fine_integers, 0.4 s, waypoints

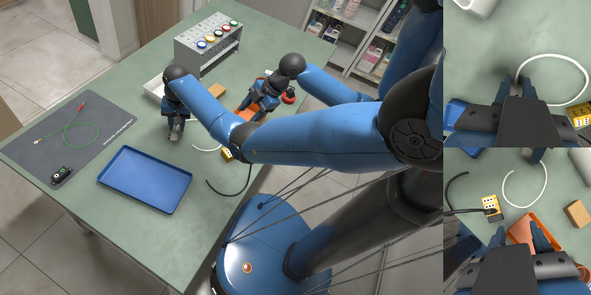R 354 -112 920, 32 24 -92, 81 -57 14, 54. L 560 -2 831, 0 0 -100, -91 -42 0, 28. Base. Camera 219 504 1584, 18 -55 -81, -87 -47 13
35351,-11221,92016,-26591,-14358,-6243,5400,56049,-243,83125,26486,-16874,-57,2775,0,0,0

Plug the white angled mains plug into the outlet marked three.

35357,-11215,92012,-26590,-14358,-6243,5400,56176,-198,81248,26491,-16874,-18,2775,17,1,1
